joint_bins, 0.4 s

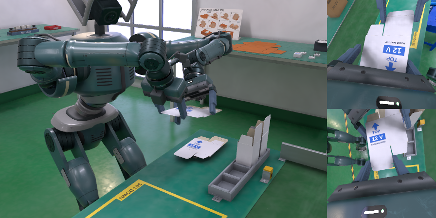R joints 118 33 -111 75 -38 80 -68, 512 -110 235, -14 48 -87, 97 25 -1, 61. L joints 102 34 -95 109 -110 44 6, 520 -21 200, 52 -59 -62, -85 -30 -43, 110. Torso joints 254. Base. Camera 1119 -759 589, -65 66 -36, 71 70 1

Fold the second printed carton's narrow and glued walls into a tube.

128 128 128 128 128 128 128 133 126 125 127 125 126 127 128 255 128 128 128 128
